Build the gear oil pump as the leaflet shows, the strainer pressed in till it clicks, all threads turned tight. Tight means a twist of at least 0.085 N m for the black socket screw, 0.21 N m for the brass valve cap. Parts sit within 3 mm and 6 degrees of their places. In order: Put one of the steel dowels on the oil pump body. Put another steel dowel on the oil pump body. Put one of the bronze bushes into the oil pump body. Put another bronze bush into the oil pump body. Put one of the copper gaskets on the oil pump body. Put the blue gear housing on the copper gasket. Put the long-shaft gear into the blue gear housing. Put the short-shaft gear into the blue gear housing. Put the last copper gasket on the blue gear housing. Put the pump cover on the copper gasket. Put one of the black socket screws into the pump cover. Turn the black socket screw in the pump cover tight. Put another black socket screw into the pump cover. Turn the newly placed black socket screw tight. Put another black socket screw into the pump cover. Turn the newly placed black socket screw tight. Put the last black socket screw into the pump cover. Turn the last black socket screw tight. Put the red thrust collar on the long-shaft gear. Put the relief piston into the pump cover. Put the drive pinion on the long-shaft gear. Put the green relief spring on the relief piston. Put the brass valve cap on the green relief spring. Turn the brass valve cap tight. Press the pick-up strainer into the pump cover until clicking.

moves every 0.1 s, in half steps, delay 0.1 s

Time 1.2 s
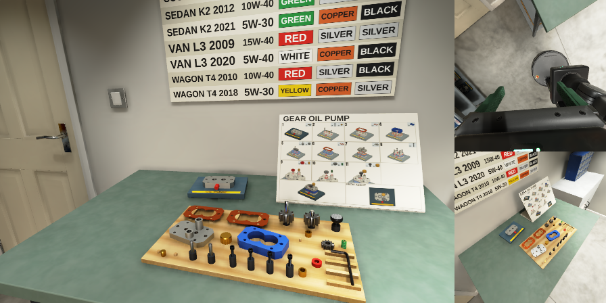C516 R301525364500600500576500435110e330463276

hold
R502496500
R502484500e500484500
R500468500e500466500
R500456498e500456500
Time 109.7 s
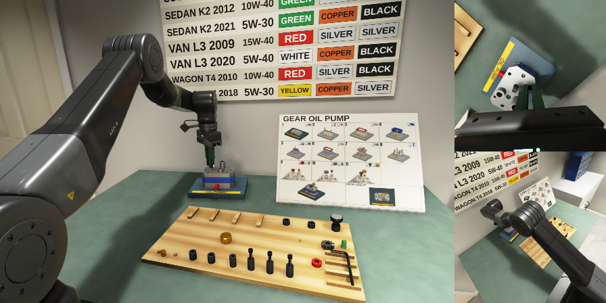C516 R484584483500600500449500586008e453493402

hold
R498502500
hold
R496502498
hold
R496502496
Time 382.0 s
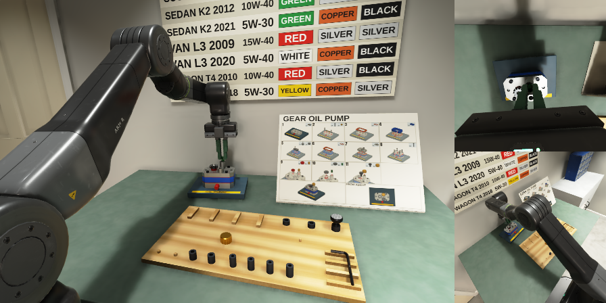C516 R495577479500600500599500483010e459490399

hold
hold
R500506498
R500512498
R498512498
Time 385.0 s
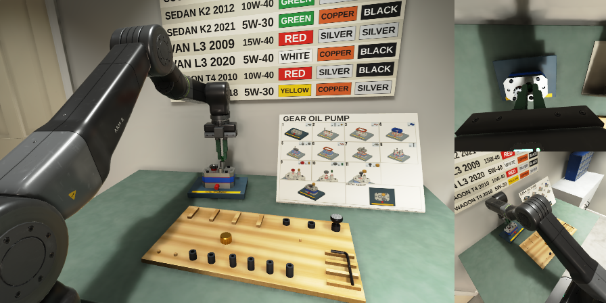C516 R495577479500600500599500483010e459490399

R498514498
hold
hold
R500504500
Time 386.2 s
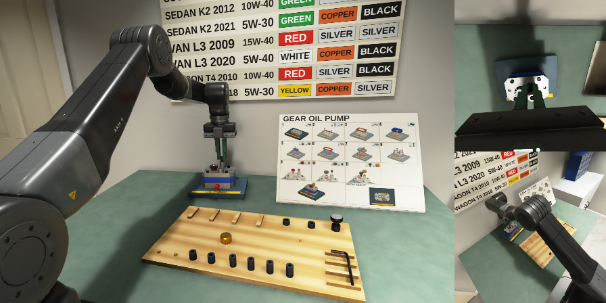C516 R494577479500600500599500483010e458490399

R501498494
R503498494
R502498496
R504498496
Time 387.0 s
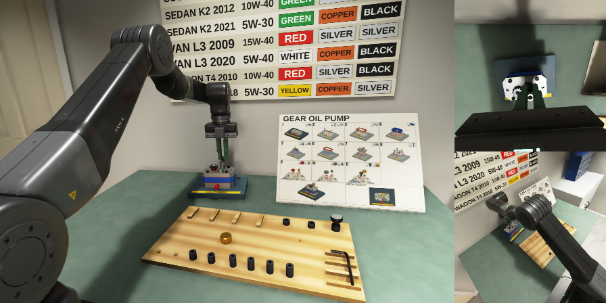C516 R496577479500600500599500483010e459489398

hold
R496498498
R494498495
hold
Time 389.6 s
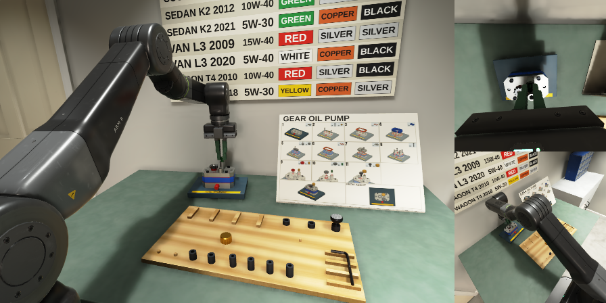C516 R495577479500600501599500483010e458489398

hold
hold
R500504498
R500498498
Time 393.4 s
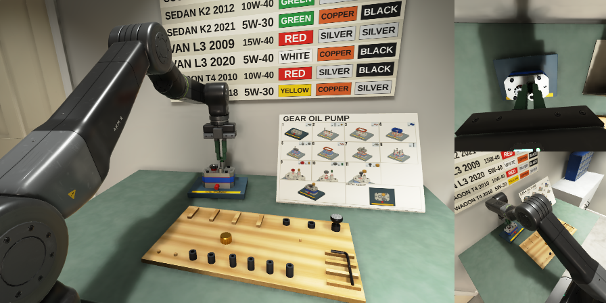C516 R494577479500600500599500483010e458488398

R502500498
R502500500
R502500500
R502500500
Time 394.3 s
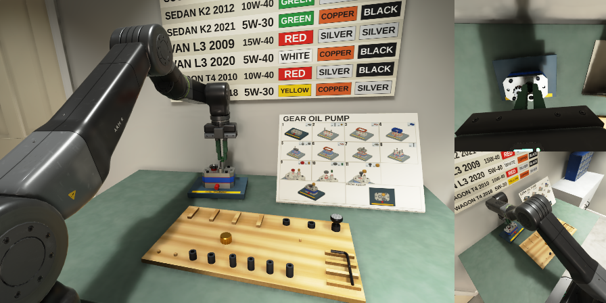C516 R495577479500600500599500483010e459489398

hold
hold
R498504498
R498510498
hold
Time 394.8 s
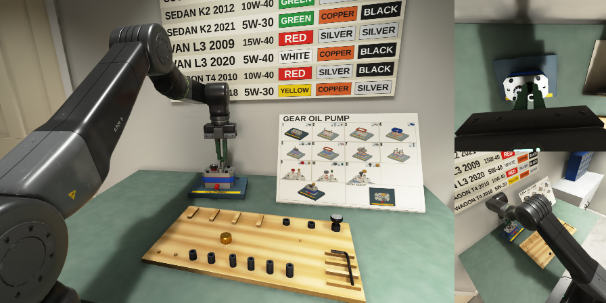C516 R495577479500600501599500483010e458489398

hold
R500504500
R502500500
R500498502
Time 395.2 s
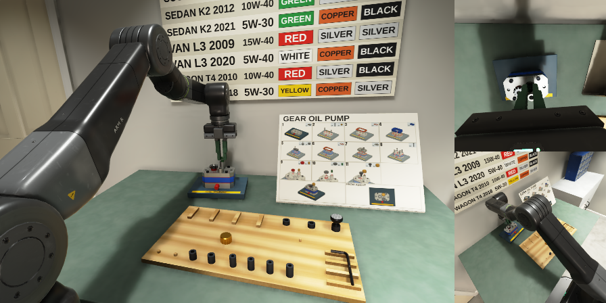C516 R495577479500600500599500483010e458489399

R498498502500500500500
R496498500
R496498496
R495498493
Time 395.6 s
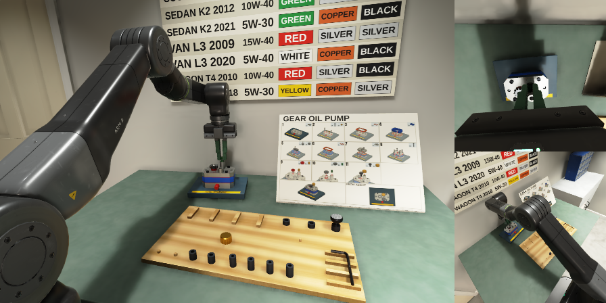C516 R495578479500600500599500483010e458490399

R495498493
R495498491
R497498492
R499498492
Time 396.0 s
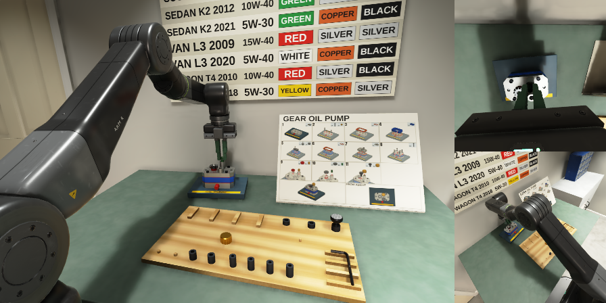C516 R494577479500600500599500483010e458489398

R502500496
R504500498
R504500498
R504500500
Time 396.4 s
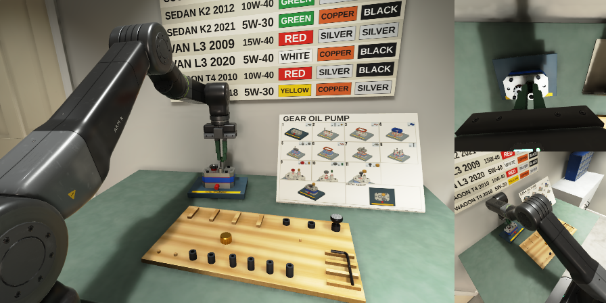C516 R495577478500600500599500483010e458489398

R502500502
R500500502
R498500502
R496500500
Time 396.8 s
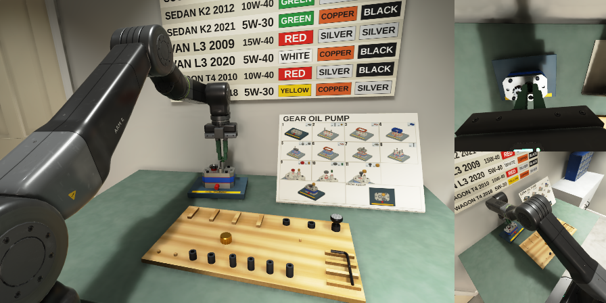C516 R495577479500600500599500483010e459490399

R496500498
hold
R496500496
hold
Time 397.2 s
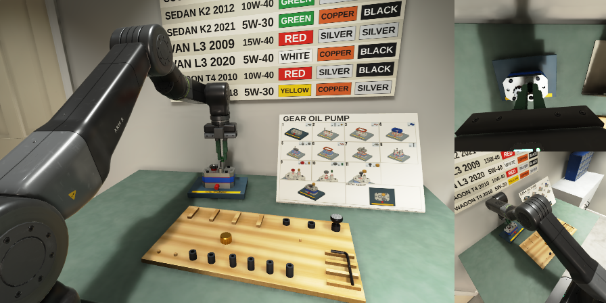C516 R495577479500600500599500483010e459489398

hold
R498504498
R498510498
hold
hold
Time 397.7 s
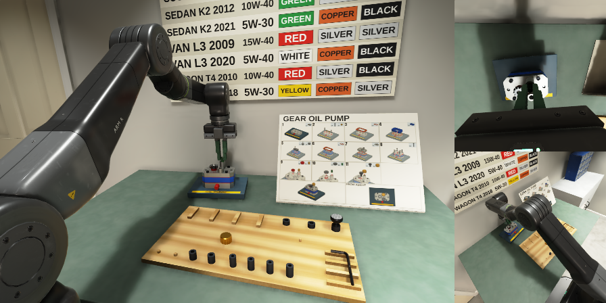C516 R495577479500600500599500483010e458489398

R498502498
R498492498
R498484498
R500478498
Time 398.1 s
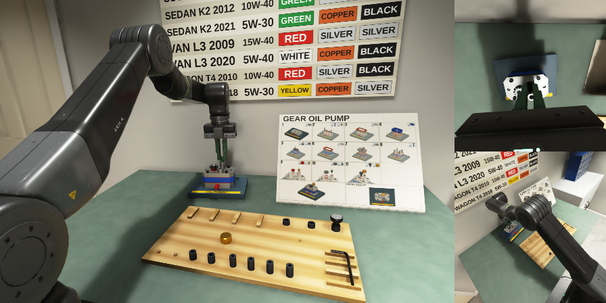C516 R495577479500600500599500483010e458489398

hold
R500494498
hold
hold
R500508500502500500500
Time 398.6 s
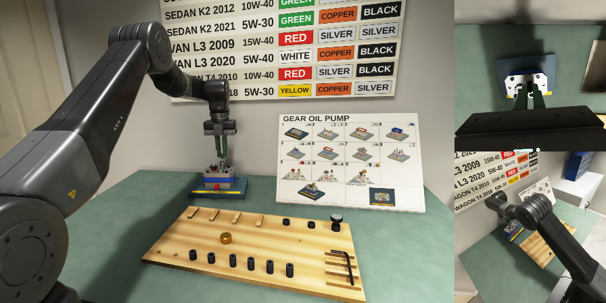C516 R495575479500600500599500483010e458488398

R502518504504500498500
R502516502
R498508500
R498502500
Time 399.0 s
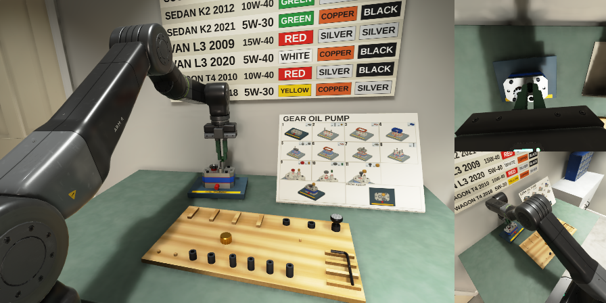C516 R495577480500600502599500483010e458489398

R500504500
R498504500
R498498498
R498496496
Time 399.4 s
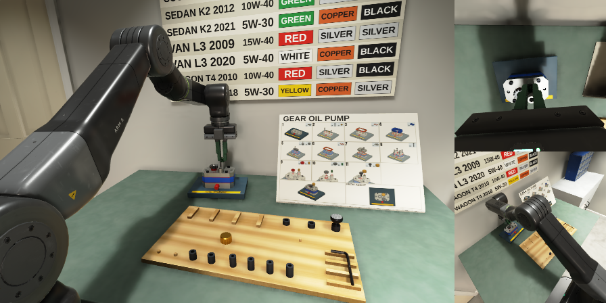C516 R495578480500600501599500483010e458490399

R501498494
R502498496
R502498498
hold
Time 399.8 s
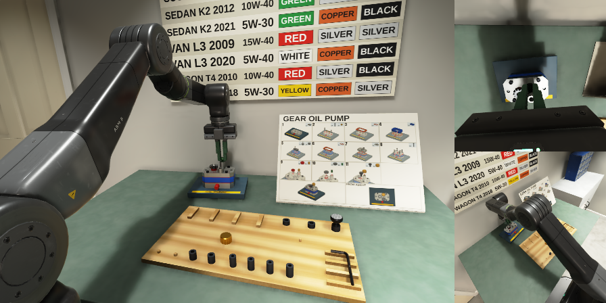C516 R495578479500600502599500483010e458489398

R500500500
R498502500
R498504498
hold
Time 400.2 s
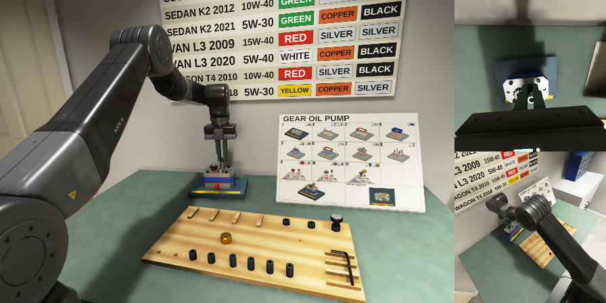C516 R495579480500600502599500483010e458490399

hold
hold
R500498498500500500510
hold
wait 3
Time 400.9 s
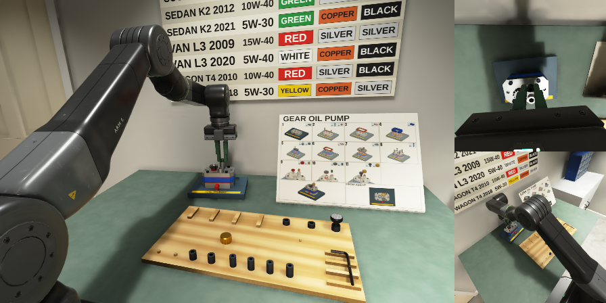C516 R495579480500600502599500483020e458490399

hold
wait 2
R498476498502498500520
R499452492502496500500
R500440466500486500500
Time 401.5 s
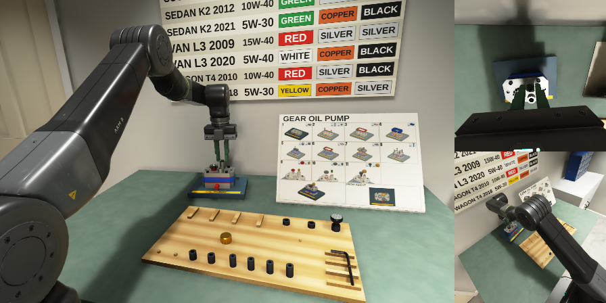C516 R495577480500600502599500484020e458489398

R501450436498472500500
R501478412500460500500
R501508398500452500500
R501522392498450500500
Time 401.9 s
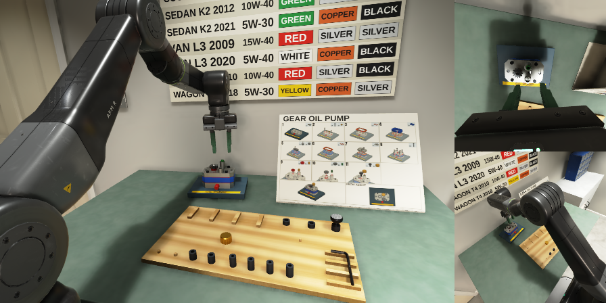C516 R495568468500600502600500503040e458475389

R503522392498450500500
R503522394498450500500
R501524394498450498500
R501524392500450498500
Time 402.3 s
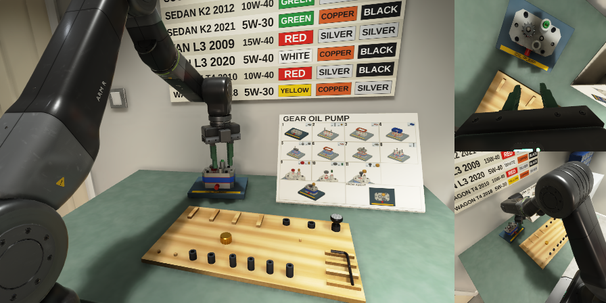C516 R496573445499600501592500540040e458463377

R501522392500450500500
R501522392498452500500
R501524394498452500500
R501524394498450500500
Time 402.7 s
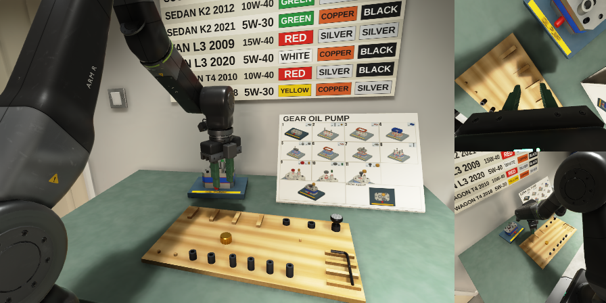C516 R496579422500600501571499570040e458455366

R501526394498450500500
R500540401500454500500
R501554418500462500500
R501564448498476498500
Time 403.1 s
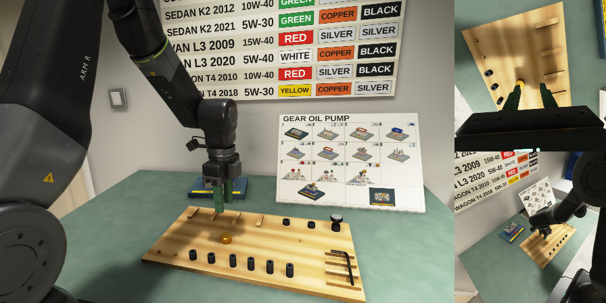C516 R497586399499600501541500591040e461452359

R500564478498490498500
R499552494
R498534498500500500500
R498516498
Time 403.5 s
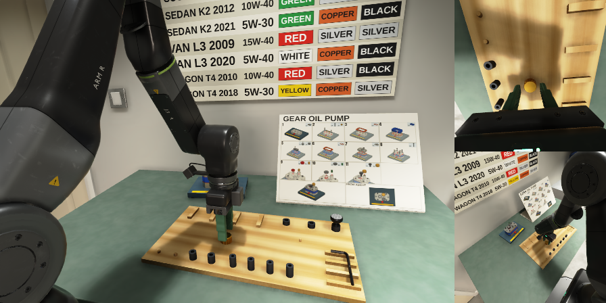C516 R497599393500600500531500595040e465457366

hold
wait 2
R498498500500500500460
hold
hold
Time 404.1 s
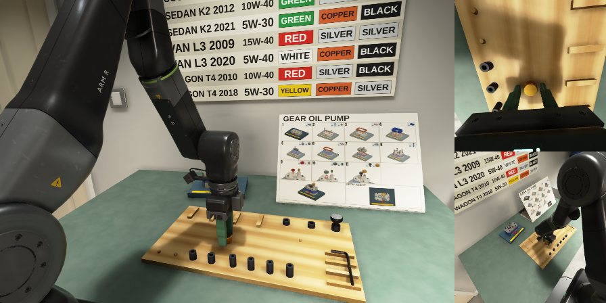C516 R497601393500600500531500595040e466459368

R500498498
hold
hold
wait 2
R498476500
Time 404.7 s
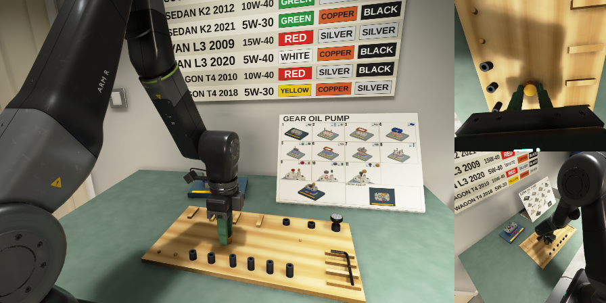C516 R497601392500600500531500595028e466459368

R498454504500498500500
R498436520500488500500
R497430544500478500500
R497440570500468500500
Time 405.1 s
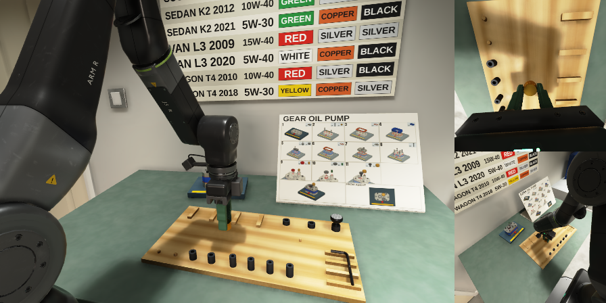C516 R497591396500600500525500597028e463454362

R497458588500458500500
R498468598500454500500
R497470600502454500500
R496472598502454500500
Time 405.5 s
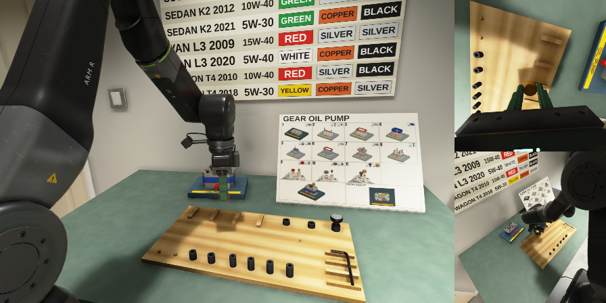C516 R496582415500600499494501600028e459454364

R496472596502454500500
R496470596502454500500
R498470598500454500500
R498470598500454500500
